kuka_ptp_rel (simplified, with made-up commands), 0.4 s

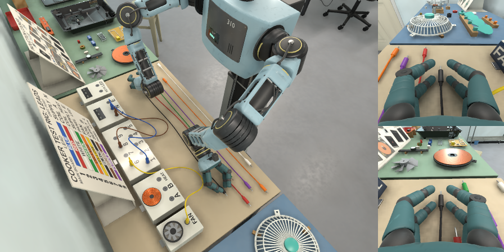R joints 77 24 -143 97 64 -101 -87, 327 -358 27, 1 -91 -42, -100 -1 0, 20, tips 19 -18 131, 19 18 131, -19 17 131, -19 -18 131. L joints 75 21 -142 97 -114 104 96, 316 339 27, -1 91 -42, 100 1 0, 20, tips 19 18 131, 19 -18 131, -19 -18 131, -19 18 131. Torso joints 786. Base. Camera 664 572 912, -36 -48 -80, -83 55 4

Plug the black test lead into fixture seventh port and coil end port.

R: PTP_REL {A1 0.01, A2 0.06, A3 -0.01, A4 0.04, A5 -0.04, A6 -0.01, A7 -0.01}
R: SET_middle({middle_x 0.0, middle_y 1.6, middle_z 0.4})
L: PTP_REL {A1 0.09, A2 0.12, A3 -0.04, A4 0.01, A5 -0.06, A6 -0.07, A7 -0.13}
L: GRIP(20.6)
L: SET_middle({middle_x 0.0, middle_y 1.6, middle_z 1.1})
